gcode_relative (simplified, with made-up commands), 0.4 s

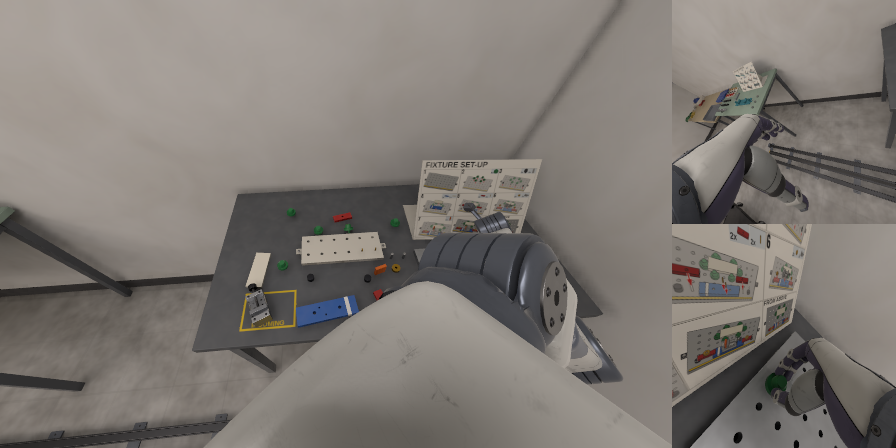R 45 -750 45, 0 -4 -100, -43 -90 4, 17, tips 16 29 124, 23 61 125, 6 61 124, -10 43 56, -22 42 51. L 332 511 484, 0 0 -100, -100 0 0, 96, tips 15 12 123, 21 -106 124, 4 -106 125, -13 -107 122, -28 -104 102. Base. Head -45 50. Camera 104 -54 721, 45 -45 -77, -71 -71 0

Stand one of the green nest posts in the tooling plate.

T1 G91 G1 X0.0 Y0.0 Z-4.9 A0.0 B0.0 C0.0 S19.8
T1 M100 (thumb) -1.1 -11.7 2.7
T1 M100 (index) 1.1 8.6 2.2
T1 M100 (middle) 0.1 5.1 1.2
